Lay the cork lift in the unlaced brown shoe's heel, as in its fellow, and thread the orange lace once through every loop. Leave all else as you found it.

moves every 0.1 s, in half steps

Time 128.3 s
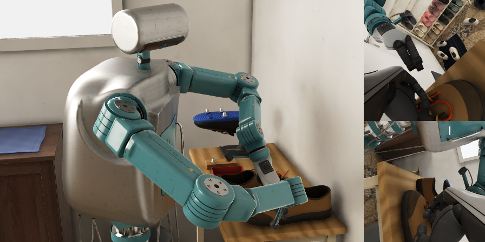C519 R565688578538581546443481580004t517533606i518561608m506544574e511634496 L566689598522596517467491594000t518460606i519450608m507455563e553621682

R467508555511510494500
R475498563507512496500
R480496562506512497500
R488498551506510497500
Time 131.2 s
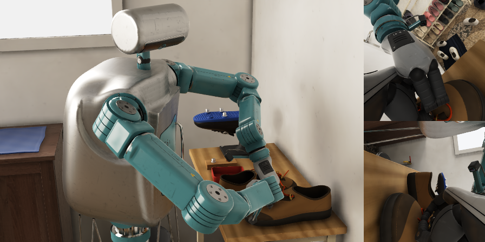C519 R562690597546575547452477585000t518540606i519552608m507544573e511640501 L566689598522596517467491594000t518460607i519450608m506456567e553621682

Rm500500497
Ri501494497m500500497
Rm500500497
Rm500500497
Rm500500497
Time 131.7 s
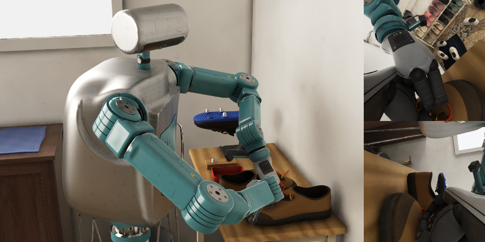C519 R562690597546575547452477585000t518540606i519552607m507544568e511640501 L566689598522596517467491594000t518460607i519450608m506456567e553621682

Rm500500497
Rm500500497 Lt500499499i500500499m500500502
Rm500500497 Lt500504500i499494500m500499504
Lt500506500i499490500m500500504
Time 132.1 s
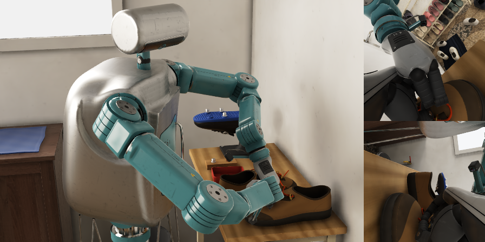C519 R562690597546575547452477585000t518540606i519552607m507544565e511640501 L566689598522596517467491594000t517461606i519448608m506456569e553621682

Rm500501498 Lt500506500i499491500m500499504
Lt500505500i499494500m500500502
Lm500500502
Lt500501500
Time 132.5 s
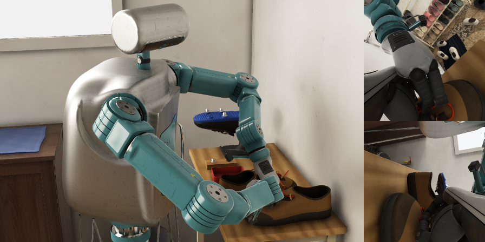C519 R562690597546575547452477585000t518540606i519552607m507545563e511640501 L566689598522596517467491594005t517468606i518439608m506456573e553621682

Lm500500502
R499502501 L500496500t500499500i500501500
R494500500497500500500 L500492500m500500501
R490496498493504504500 L499482499
R486492497489510508500e521454487 L497474500
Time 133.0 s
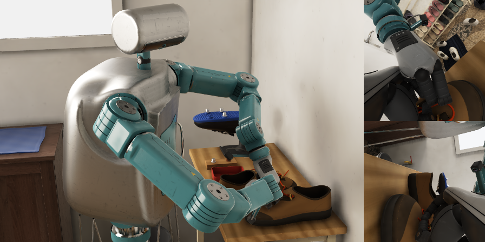C519 R561690597546577545453478586000t518540607i519552608m507545563e512638501 L566687598522596517467491594004t517467606i518439608m506456574e553620683

R483490500483514511500e537428495 L494462511497498503500e498474518
R482494501479518515500t501506497i501495497 L491456528493496507500e491468540
R480496503476520518500i501494497 L487450547490492510500
R480498500474520520500 L483450556489490514500
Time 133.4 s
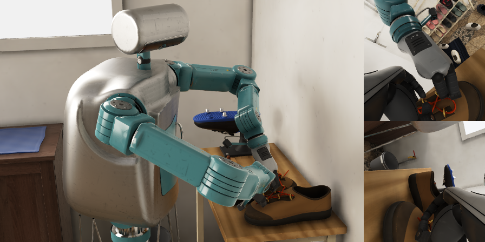C519 R557689596542586528466487593000t517540607i519552608m507545563e521620502 L564678603518597514464493593004t517467606i518439608m506456574e551615690

R482496498476520518500 L485458548490492513500
R479500498477518517500t501507496 L490472532494494508500
R480506497483514511500 L494486514
R480510497490508507500t501506497i501495497 L499496504499500501500
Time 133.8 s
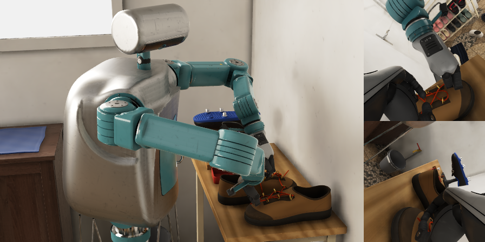C519 R553689595535593509478499598000t517539607i519551608m507545563e526610507 L561672610511599509460496592004t517467606i518439608m506456574e547611700

R484510498496504504500t501504498i501497498
R489508500m500500502
Rm500499503
R499502499
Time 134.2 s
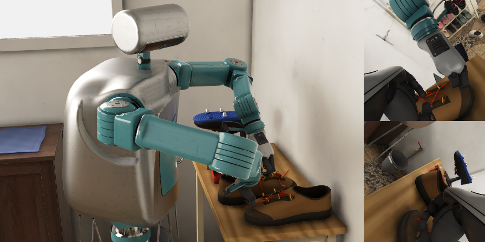C519 R550691595533594506480500598000t518539607i520551608m507544564e526612507 L561672610511599509461496592004t517467606i518439608m506456574e546611700

Rm500500502 L500500500
hold
hold
Rt500502499i500499499m500500501 L501494507t500506500i499494500
Rt500495501i499507500m500499504 L503488514t500509500i499491500
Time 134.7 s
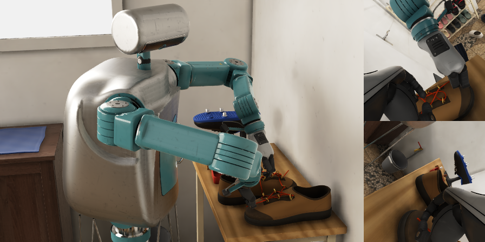C519 R550691595533594506480500598000t518539607i520552608m507544566e526612507 L562671610511599509461496592006t517468606i518438608m506456574e546611701

Rt500488501i498515500m499499507 L505478526
R499498499t499486500i497517500m499500506 L508470537
R497492500t499489500i498511500m500500504 L508466543
R496486499 L510466541
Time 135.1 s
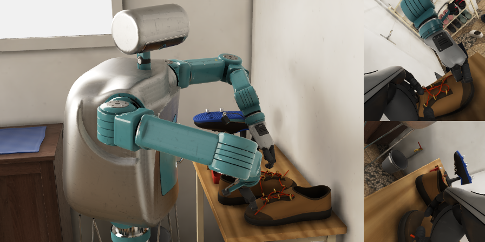C519 R550691595533594506480500598014t517526607i517568608m506544573e526611507 L563666617511599509461496592017t517476606i517430608m506456574e541607707

R497476494t500498499m500500501e499476493 L508474531
R503464489 L505484520
R513452479 L501494510
R523440469 L500498503
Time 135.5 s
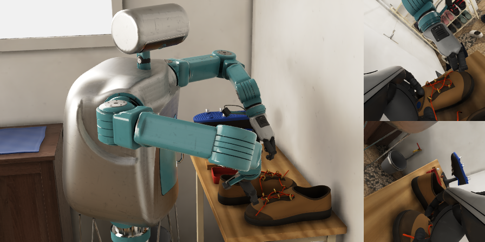C519 R551683592533594506480500598017t517525606i517569608m506544574e525604505 L564662622511599509461496592018t517476606i517430608m506456574e537605711

R533430459
R540426455
R541430457
R536440462
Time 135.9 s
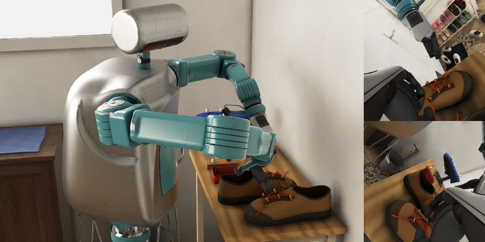C519 R558669583533594507480500598017t517525606i517569608m506544574e521597497 L564662622511599509461496592018t517476606i517430608m506456574e538605711

R524458473
R514472483
R509486492
hold
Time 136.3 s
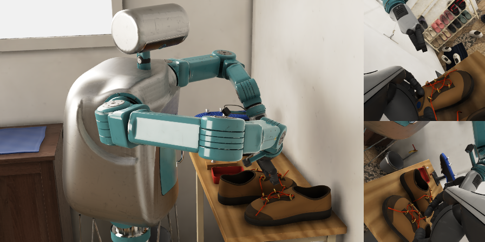C519 R562662579533594507479500598017t517525606i517569608m506544574e518596494 L564662622511599509461496592018t517476606i517430608m506456574e538605711

hold
hold
hold
hold
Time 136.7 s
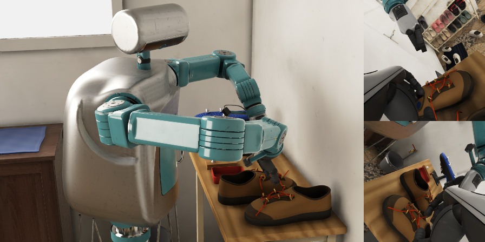C519 R562662579533594506480500598017t517525606i517569608m506544574e518596495 L564662622511599509461496592018t517476606i517430608m506456574e538605711

hold
hold
hold
hold
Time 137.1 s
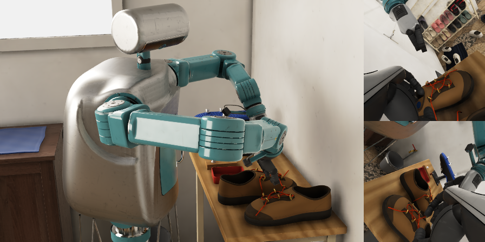C519 R562662579533594506480500598017t517525606i517569608m506544574e519596495 L564662622511599509461496592018t517476606i517430608m506456574e538605711

done
